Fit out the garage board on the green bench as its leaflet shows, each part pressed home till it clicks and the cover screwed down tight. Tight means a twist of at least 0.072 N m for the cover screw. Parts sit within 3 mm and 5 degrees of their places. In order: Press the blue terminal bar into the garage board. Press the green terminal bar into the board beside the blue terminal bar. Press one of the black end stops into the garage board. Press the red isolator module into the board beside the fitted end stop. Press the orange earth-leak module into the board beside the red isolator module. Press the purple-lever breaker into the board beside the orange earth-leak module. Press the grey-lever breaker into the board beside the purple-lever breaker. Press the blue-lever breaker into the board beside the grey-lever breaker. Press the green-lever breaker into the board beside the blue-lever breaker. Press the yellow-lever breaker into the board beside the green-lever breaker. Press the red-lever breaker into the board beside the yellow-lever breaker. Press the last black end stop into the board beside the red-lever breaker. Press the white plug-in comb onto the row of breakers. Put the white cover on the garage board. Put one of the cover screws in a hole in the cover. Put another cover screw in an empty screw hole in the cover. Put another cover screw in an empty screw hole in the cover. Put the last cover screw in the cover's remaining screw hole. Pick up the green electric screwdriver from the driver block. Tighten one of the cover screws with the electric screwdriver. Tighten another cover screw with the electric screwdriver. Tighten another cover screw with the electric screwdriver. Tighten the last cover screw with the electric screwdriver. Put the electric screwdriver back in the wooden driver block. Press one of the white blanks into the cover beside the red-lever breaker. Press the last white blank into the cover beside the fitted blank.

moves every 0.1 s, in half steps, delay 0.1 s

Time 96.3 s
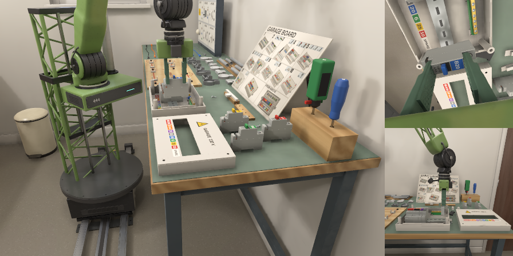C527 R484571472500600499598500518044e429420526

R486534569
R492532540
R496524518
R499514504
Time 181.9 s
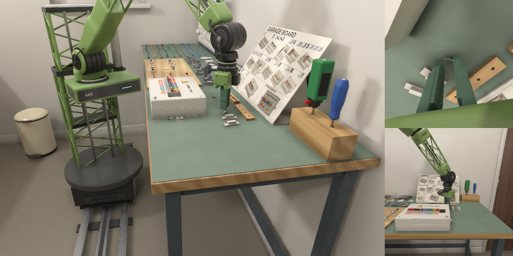C527 R529593467500600500548500587017e461454522

R503502503500562500500
R501502503500562500500
R501504503500562500500
R504504501500560500500
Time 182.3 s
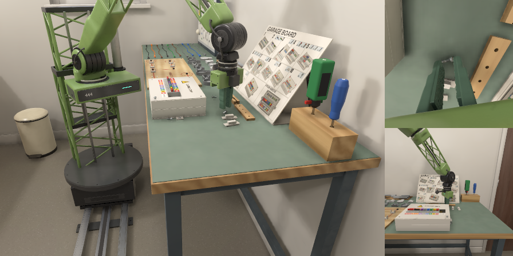C527 R529594468500600500586500550017e461455523

R503502503500560500500
R501502503500562500500
R501502503500562500500
R504504501500562500500
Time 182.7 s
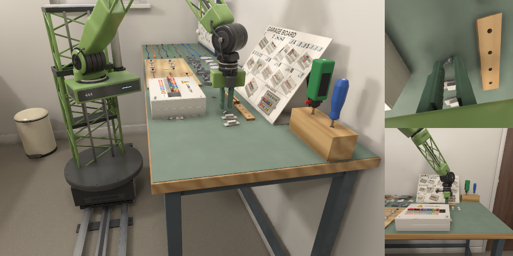C527 R530594468500600500600500506017e462455523

R503504503500562500500
R503502503500562500500
R501502503500560500500
R503504503500554500500
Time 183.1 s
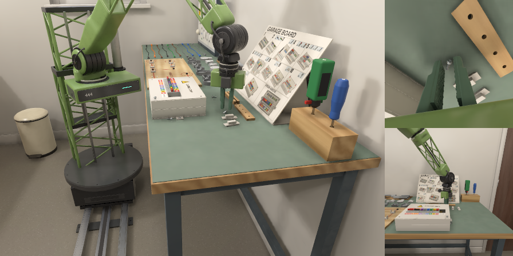C527 R530595469500600500594500465017e462455523

R503504503500546500500
R503502503500532500500
R501502503500520500500
R501502503
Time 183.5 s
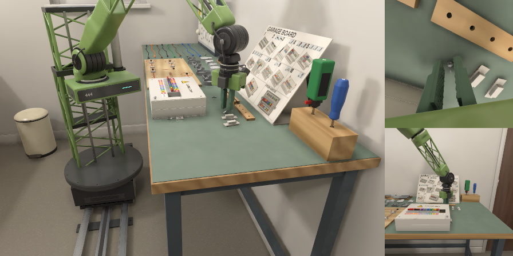C527 R531595469500600500575500434017e463456523

R502502501500502500500
hold
R500500500
hold
R500506500500502500500
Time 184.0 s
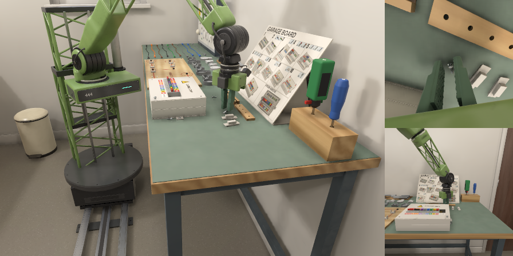C527 R531596470500600500573500432017e463456523

R502512501
R502514501500504500500
R502512501
hold
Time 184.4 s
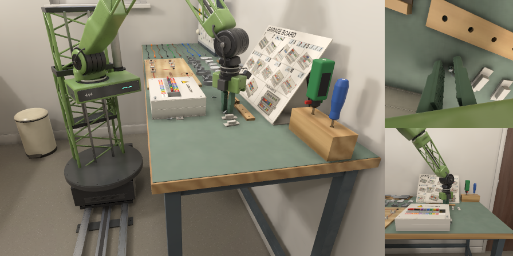C527 R531598470500600500572500430017e464457523

hold
R500502500500500500483
hold
hold
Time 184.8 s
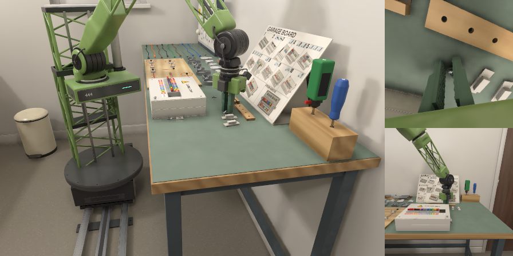C527 R531599470500600500572500430008e464458522

hold
hold
hold
hold
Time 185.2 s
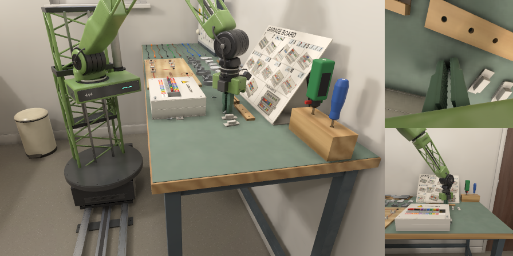C527 R531599470500600500572500430007e464458522

hold
R500486500
R499468502501500498500
R488444511505502493500
R474430520510502489500
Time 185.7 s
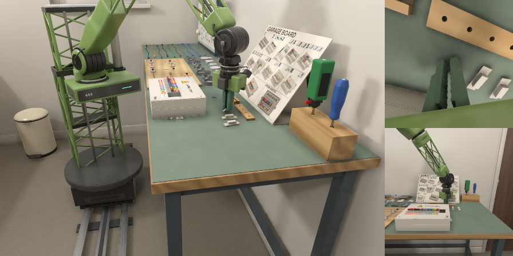C527 R531595470500600500572500430007e463456523

R457430531517502481500
R447442541525502473500
R443456548528502470500
R440464549530502468500
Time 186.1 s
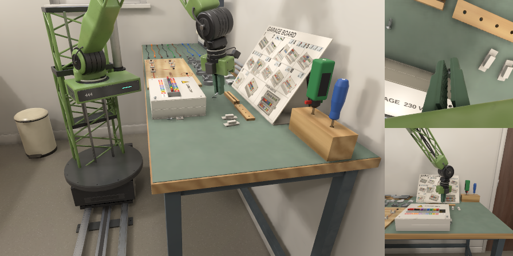C527 R521580478518597514570498429007e444440527

R438472548530502468500
R436474549531502466500
R433476553534502465500
R428476555534502465500
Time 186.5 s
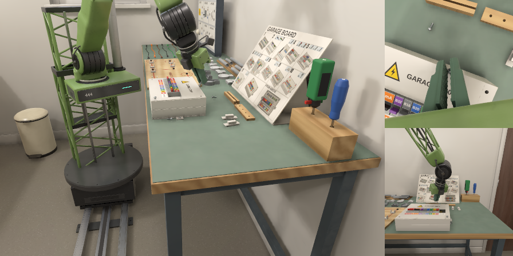C527 R508573489541585534568497427007e429434525

R426478554534502465500
R426480554534502465500
R424482554536500464500
R421482555536500464500
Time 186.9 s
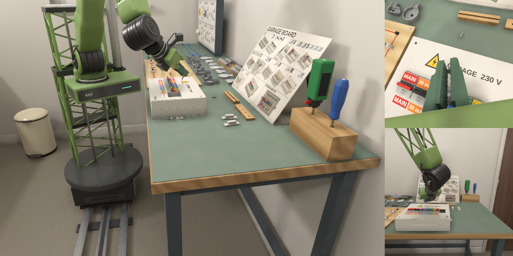C527 R492569501561561551566497425007e418433518

R420482552535500466500
R420484552534500465500
R421492549530500470500
R425502545523498476500
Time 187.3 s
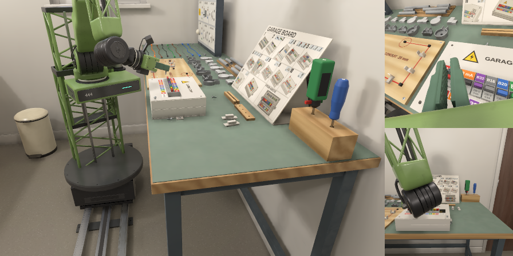C527 R475565512574529561564499423007e410438506

R438514537515498486500
R457528525508498494500
R478530514
R494526504
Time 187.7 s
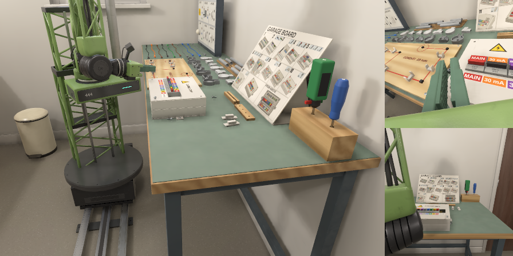C527 R463568519576517563564500423007e408445496

R499514502
hold
hold
R500504500
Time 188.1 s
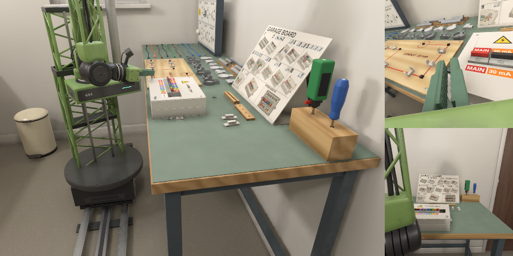C527 R463571519575517564565500424007e408446495

R500506500502500501500
R500508500
R500508500
R500508500
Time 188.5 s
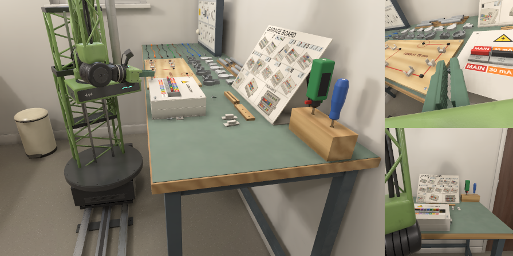C527 R463572519575517564565501424007e409448493

R500508500
hold
hold
hold
